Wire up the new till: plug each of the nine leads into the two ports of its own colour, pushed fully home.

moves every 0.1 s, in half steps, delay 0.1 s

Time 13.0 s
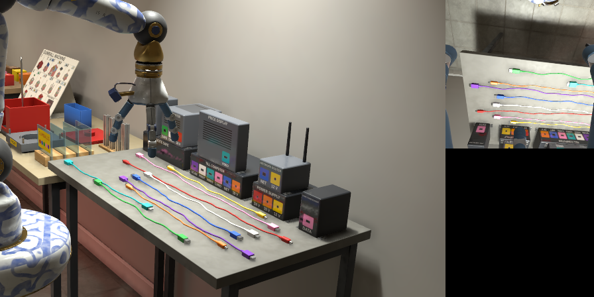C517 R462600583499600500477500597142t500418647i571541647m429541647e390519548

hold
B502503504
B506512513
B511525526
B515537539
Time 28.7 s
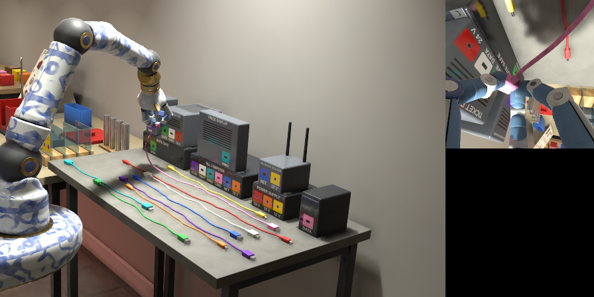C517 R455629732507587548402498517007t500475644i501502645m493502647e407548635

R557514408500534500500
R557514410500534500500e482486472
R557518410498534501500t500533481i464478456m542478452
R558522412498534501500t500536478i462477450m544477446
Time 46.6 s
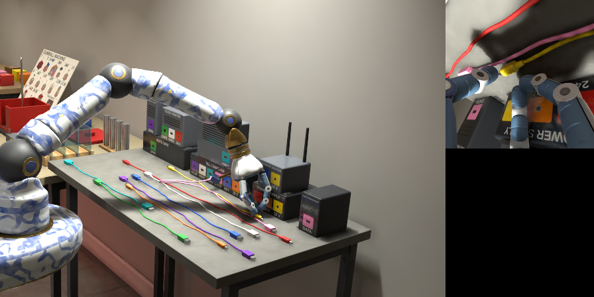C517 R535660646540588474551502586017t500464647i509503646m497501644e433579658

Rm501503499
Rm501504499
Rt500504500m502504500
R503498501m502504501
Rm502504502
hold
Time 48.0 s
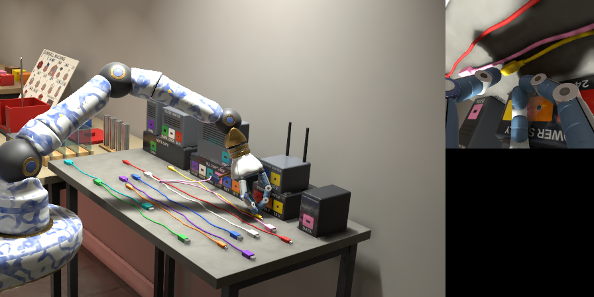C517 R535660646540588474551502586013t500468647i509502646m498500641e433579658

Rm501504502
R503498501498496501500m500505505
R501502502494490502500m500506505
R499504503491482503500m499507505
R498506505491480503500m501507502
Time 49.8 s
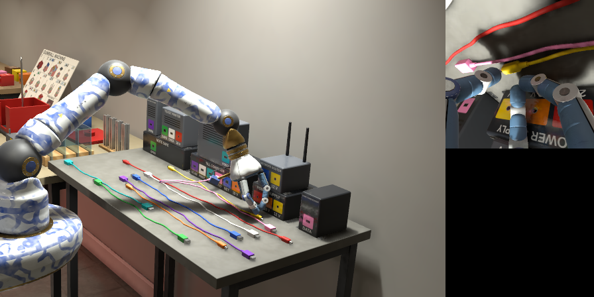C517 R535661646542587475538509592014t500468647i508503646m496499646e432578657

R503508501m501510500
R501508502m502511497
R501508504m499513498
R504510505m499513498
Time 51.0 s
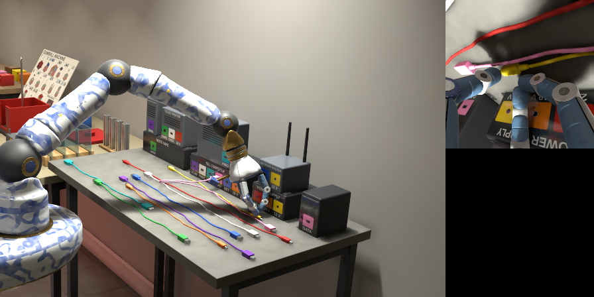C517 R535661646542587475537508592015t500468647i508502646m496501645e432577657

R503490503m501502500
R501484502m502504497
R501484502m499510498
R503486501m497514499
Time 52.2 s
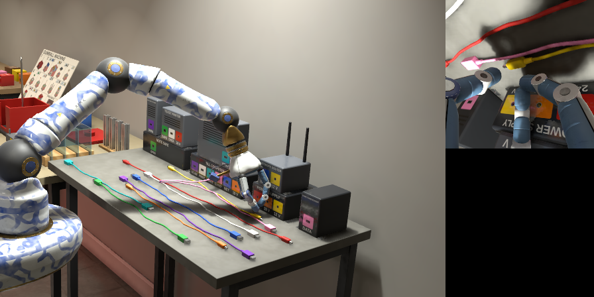C517 R535658645542587476538507592017t500468647i508503646m495506645e431575656

R501504502506514500500m497496503
R504510501506524500500m502490499
R507510502504528499500m504494497
R506508504500522500500m505498496
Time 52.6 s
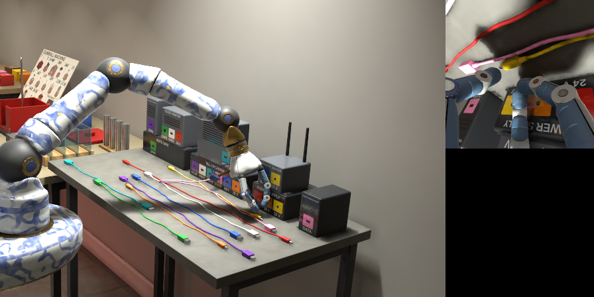C517 R535659646541588475549502587015t500468647i505502644m491502648e433578657

R505504502500510500500
Rm504501497
R500500500500500500500m506503496
Rm508504494
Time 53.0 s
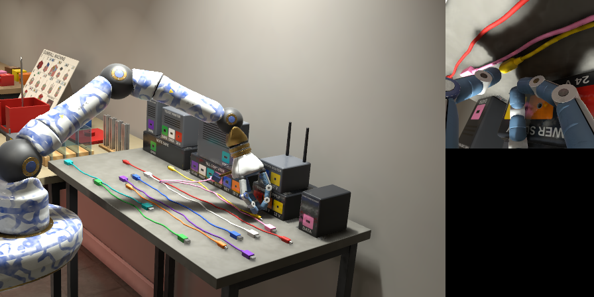C517 R536660646539588473555501583014t500468647i506502645m493501646e433580658

Rt500495500m509504494
Rm510505494
Rm509506497
Rt500498500m507506500
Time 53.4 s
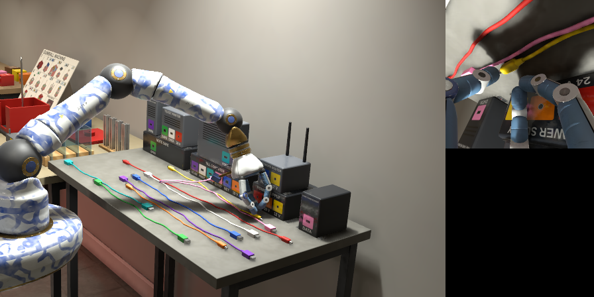C517 R535660645539588473556501583017t500464647i509503646m498502641e433580658

Rm506507503
Rm504505504
Rm500505504
Rm498501502
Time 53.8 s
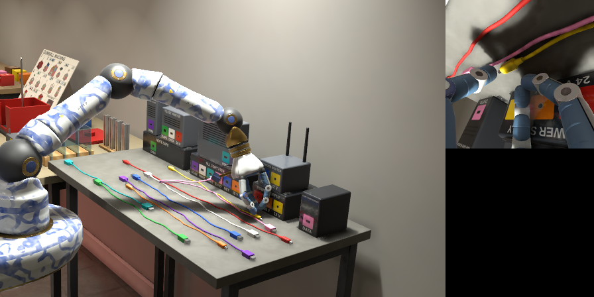C517 R536660646539588473555501583021t500462647i510504647m498506646e433580658

Rm498497498
Rm496494497
Rm493494497
Rm494496497
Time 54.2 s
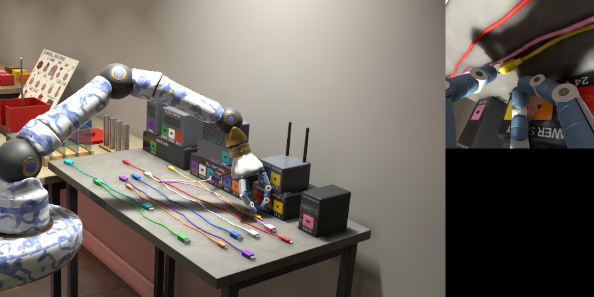C517 R536660646539588473555501583019t500462647i506502645m492500645e433580658

Rm499499496
R501498497500498500500m505504496
R498498494501494497500m510509498
R495500493501494497500m513513500
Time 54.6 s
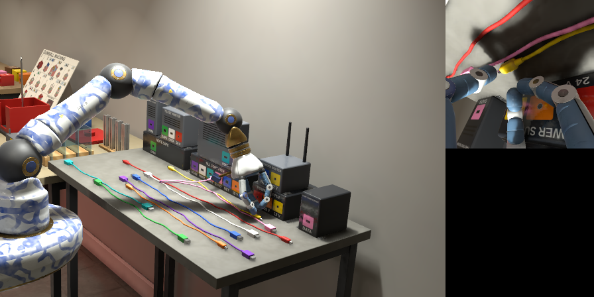C517 R535660645541587474554501584018t500462647i506503645m494500641e433579658

Rm510511502
Rm503501502
Rm498494501
Rm496489499
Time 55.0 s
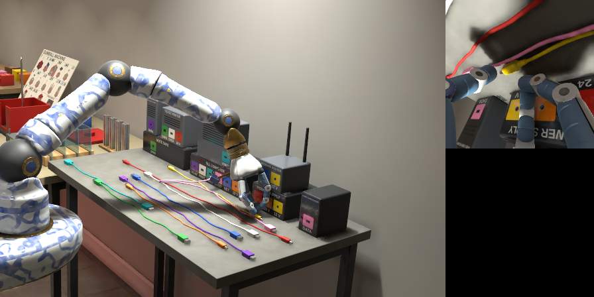C517 R535660645541587474553500585020t500462647i507501645m498509645e432578658

Rm498493499
hold
hold
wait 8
R501504497500504500500
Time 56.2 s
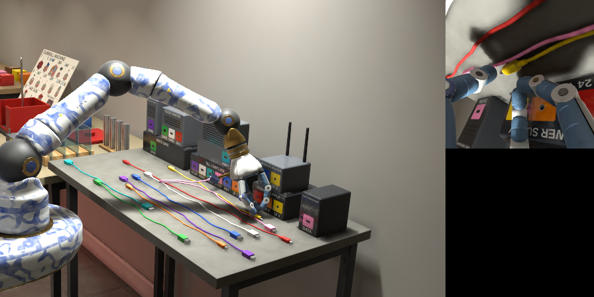C517 R535660645541587474553500585018t500462647i506501645m493503646e432578658

R503510497500506500500
R503512497500506500500
R501510497
R500510500
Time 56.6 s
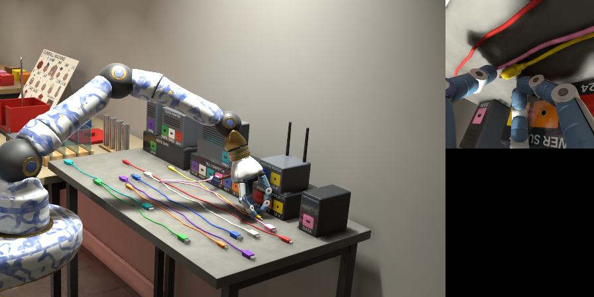C517 R536662644540587473556500583018t500462647i506501645m493503646e433580658

R500510500
R496506495
R495502491
R495500493
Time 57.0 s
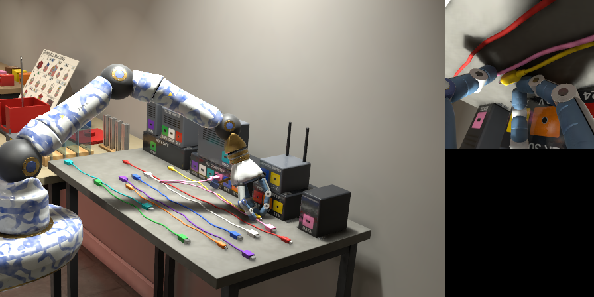C517 R535664643540587473556500583018t500462647i506501645m493503646e433580658

R498500501
hold
R497500503
R497502503
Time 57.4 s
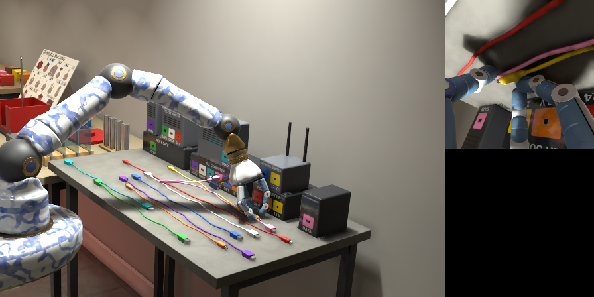C517 R535664644540587473556500583018t500462647i506501645m493503646e433580658

R499504503
R500506500
R500506500
R500500500
Rt500501500
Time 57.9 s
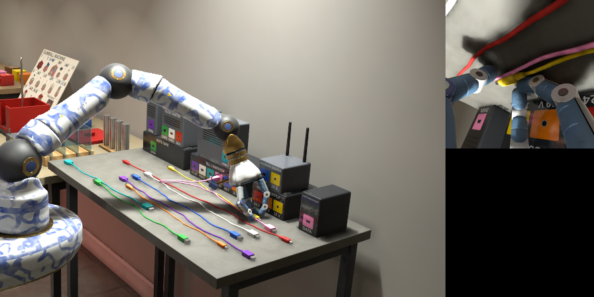C517 R534664644540587472556501583018t500463646i506501645m493503646e433580659

hold
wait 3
R502500499i502504502m499501501
R504502501t500505500i498501502m503499501
R507502502
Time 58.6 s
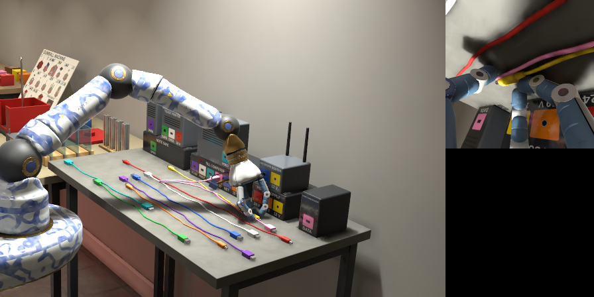C517 R535664644540587473556500583018t500464646i506502645m492504647e433580659

R506504500t500505500i497500501m505498500
R506506498t500505500i496500501m507497499
Rt500505500i496500501
Rt500505500i496499501
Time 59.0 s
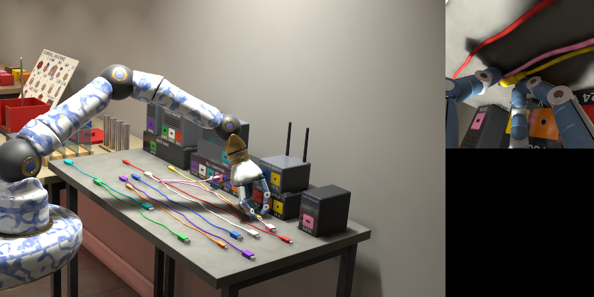C517 R535664644540587473556500583013t500469647i504500647m492503649e434581658

Rt500506500m508497497
Rt500506500
Rt500507499
Rt500510496i488495493m517492490
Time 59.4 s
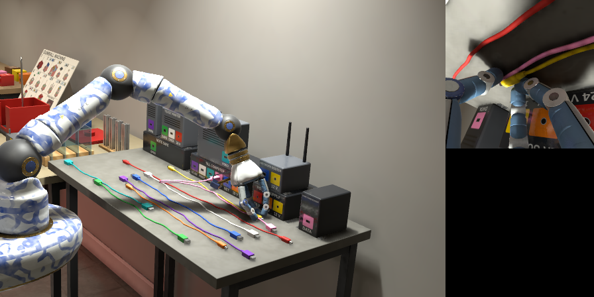C517 R535664644540587472556500583012t500470648i503500648m492503650e434581658

Rt500527488i470484474m536481470
Rt500539476i459478450m547475445
Rt500542473i457477442m549475437
R502504499t500540473i458478444
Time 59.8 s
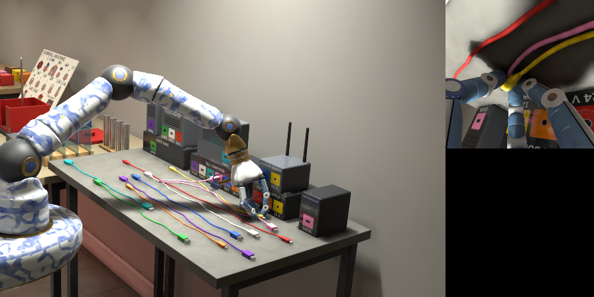C517 R535665644540587472556501583011t500476645i496497643m490496649e434581658

R498500501t500536477i464480453m551481442
R492494503
R487488505t500534478i466479454
R485486505t500530483i470481464m549483453
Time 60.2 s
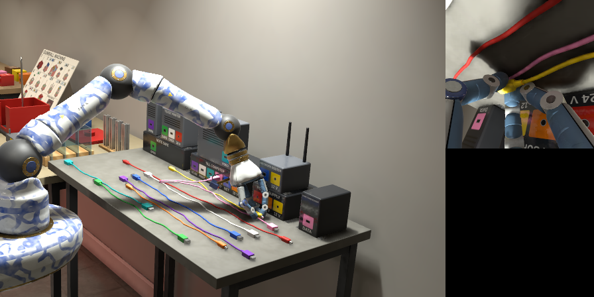C517 R534664644540587473556500583011t500477645i495498643m488495649e432579659

R491492505t500526486i472483469m546485459
hold
hold
hold
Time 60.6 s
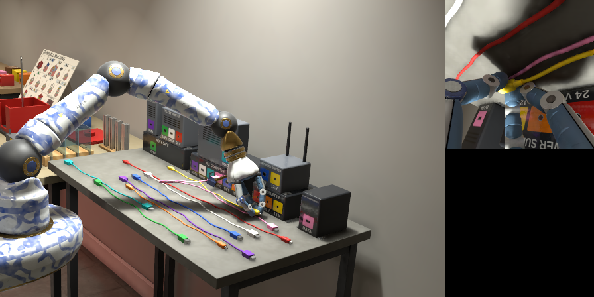C517 R533663645540587473556500583011t500477645i495498643m488495649e431579659

R496488495500496500500
R494476494500490500500
R493472492500480500500
R495476491500472500500
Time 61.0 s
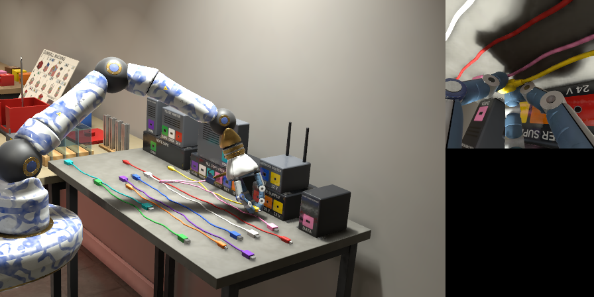C517 R532659644542587476549500587011t500477645i495498643m488495649e429574656

R497478491500468500500
R497478491500464500500t500528484i470482466m548484455
R496480489500462500500t500527486i472483469m546485459
R497484486500462500500t500528484i470482466m548484455
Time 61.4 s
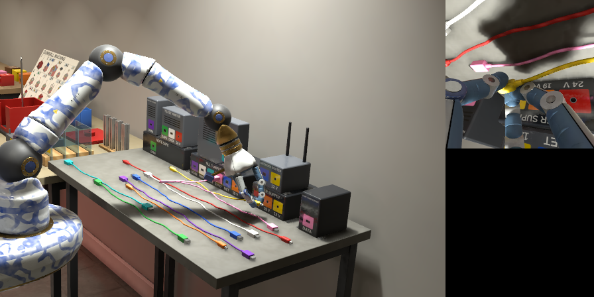C517 R531654642547587488524500597011t500477645i495498643m488496649e428564646

R497488484502462499500t500532481i468480459m550482448
R496490482502462499500t500535478i465479453m552481441
R495492480500462500500t500536476i464478450m553481437
R497494480500462500500
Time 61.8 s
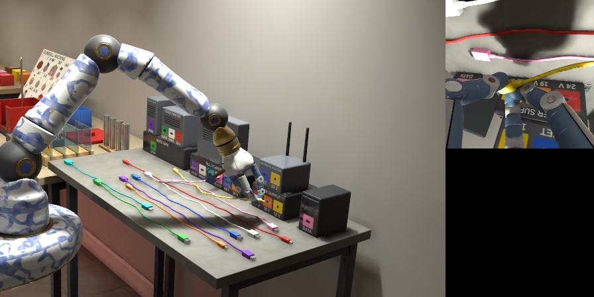C517 R531652639549587502496500600011t500478645i495498643m488495649e428558632

R496496478500462500500t500533479i467479456m551482444
R496496476500462500500t500536476i465478450m553481437
R496498478500462500500t500534478i466479454m552481442
R496500478500462500500t500529483i470481463m549483452
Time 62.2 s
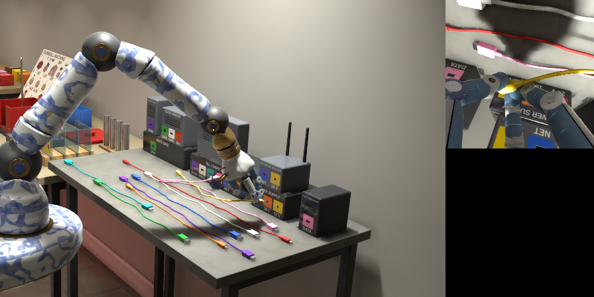C517 R530652634546587516468500595011t500478645i495498643m488495649e430555618

R496504478500462500500t500527485i471482467m548484456
R498506477500462500500t500526486i473483469m546485459
R499510479500462500500e517512458
R502514487500462500500
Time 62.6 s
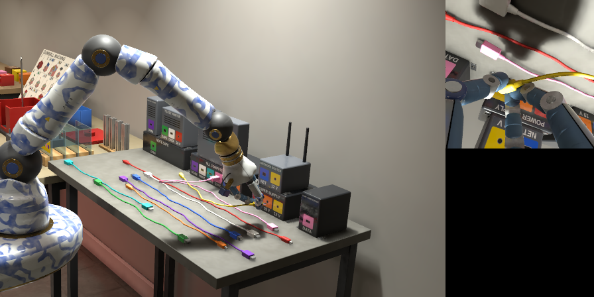C517 R529653630540587528443500582011t500477645i495499643m488496649e433557608

R515520501500468500500
R530524513500478500500
R533522522500488500500
R529514522t500528484i471482466m548483455
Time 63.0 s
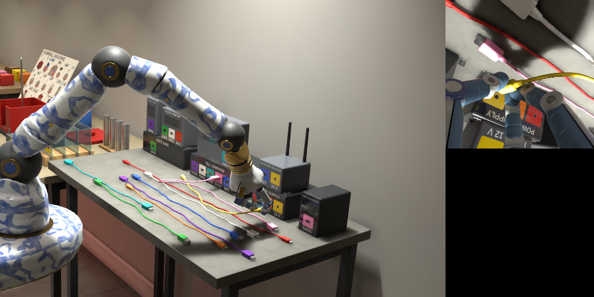C517 R534658632534587535429500570011t500477645i495499643m488496649e441563605

R517506511t500526486i472482469m546484458
hold
R500498500
hold
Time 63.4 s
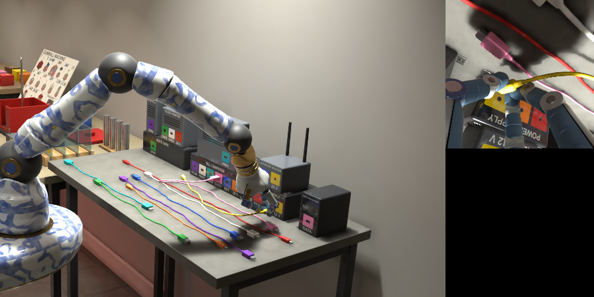C517 R536659634534587535429500570011t500477645i495498643m488496649e442565605

hold
R501500504500498500500
R505500507500494500500
R505500509500490500500
R503500508501490502500
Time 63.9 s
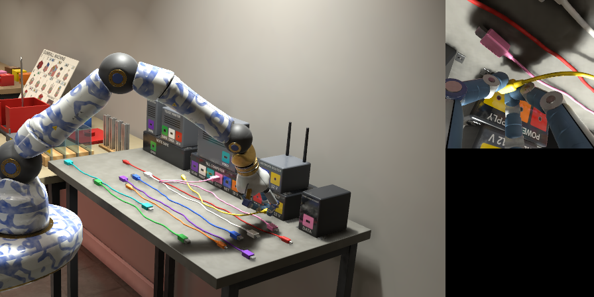C517 R537659635533587536427500568011t500477645i495498643m488496649e443566605

R503500508499492503500
R503500509498492501500
R503500509500492500500
R505500507500492500500
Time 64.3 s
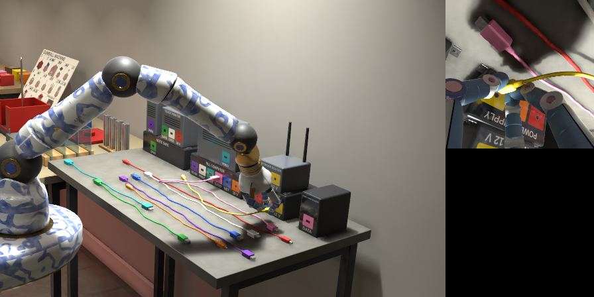C517 R537659637530588537422500563011t500477645i495498643m488496649e445568606

R505502507500492500500
R505500509500492500500
R503500508498492501500
R503500509498492501500
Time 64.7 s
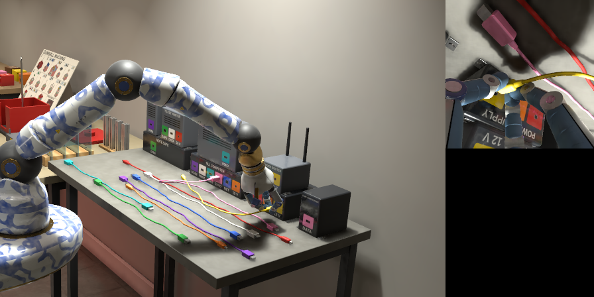C517 R538659639527588539419499558011t500477645i495498643m488496649e447570606

R505500509
R508500506501498502500
R508500506
R509502507
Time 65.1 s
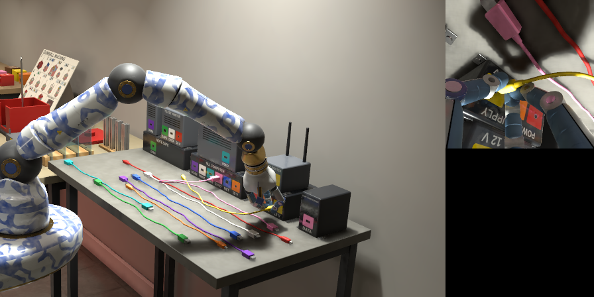C517 R539660640525588539417499556011t500477645i495499643m488496649e448572606

R510500509t500530482i469481462m549483451
R500500500t500533479i466479455m551481444
R497500499t500536476i464478449m553480437
hold
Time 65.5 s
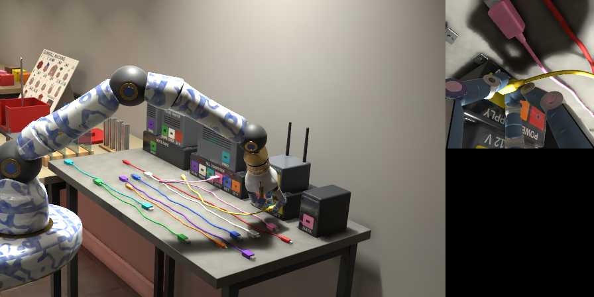C517 R540660641525588539417499556011t500478645i495499643m488495649e448572606

hold
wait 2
Rt500535477i466478451m553481438
R503500501t500530482i469480461m551482449
R504498501t500525486i473482469m547485458
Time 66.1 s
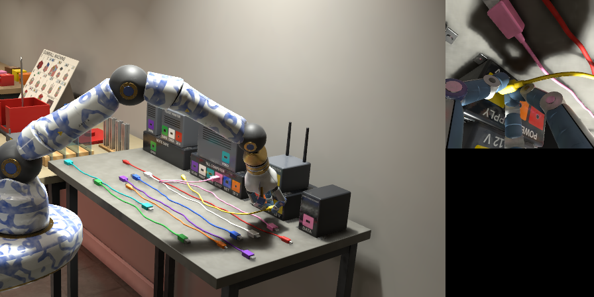C517 R540660641525588540417499556011t500478644i494499643m488495649e449572606

R502498506t500527485i471481466m548484455
R499500509t500531481i468480459m551482447
R503502508t500534478i466478453m553481441
R508506504t500536476i465478449m553480437
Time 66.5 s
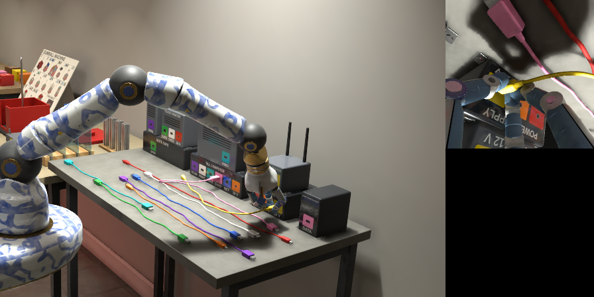C517 R540660641525588539417499556011t500478644i494499643m488495649e449572607

R508504506
R509500507
hold
R507500508t500534477
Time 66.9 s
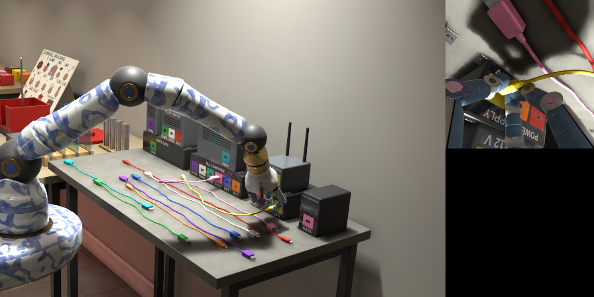C517 R540660641525588539417499556011t500479644i494499643m488496649e449573607

hold
hold
R499500503
R492500496500498500500
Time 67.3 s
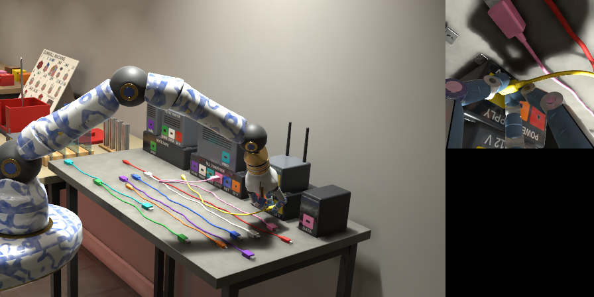C517 R540660641525588539417499556011t500479644i494499643m488496649e449572607

R492500496497490503500
R494498496495484504500t500532480i468479457m552482444
R497498499497488503500t500535477i466477450m554481437
hold
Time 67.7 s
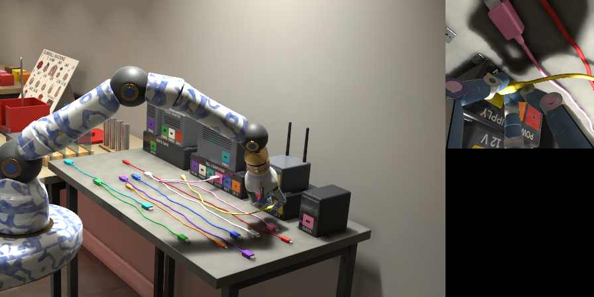C517 R539660640521590539413499550012t500478644i493499643m488495649e450574606

hold
hold
R501500504
R505500507
R507500508
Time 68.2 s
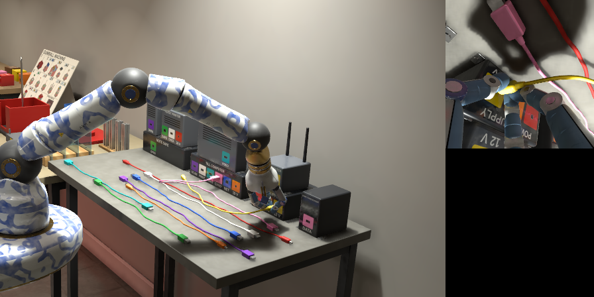C517 R539660640520590539413498549012t500478644i493499643m488495649e450574606

R508502510
R510502511i466477450
R500500500
R496500499
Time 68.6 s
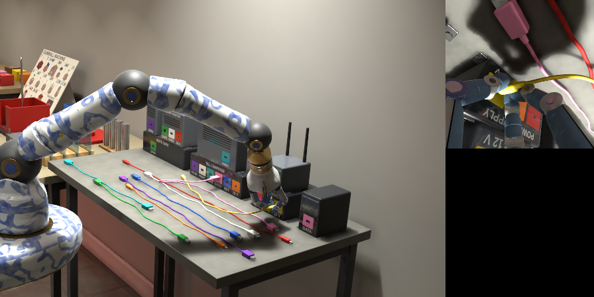C517 R540660640520590539413498549012t500479644i493500643m488495649e450575606

hold
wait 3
R501500502
R503498503
R501498508
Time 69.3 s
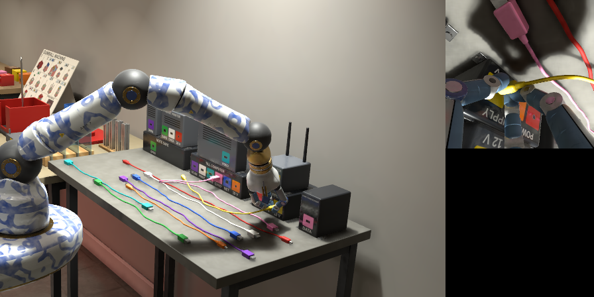C517 R540660640520590539413498549012t500479644i493499643m487495649e450575606

R498500511
R501504510
R505506507
R507504508
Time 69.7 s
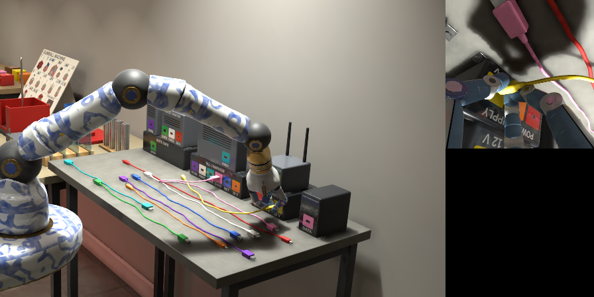C517 R540660641521590539413498550012t500479644i493500643m487495649e450575607

R508500510
hold
hold
hold
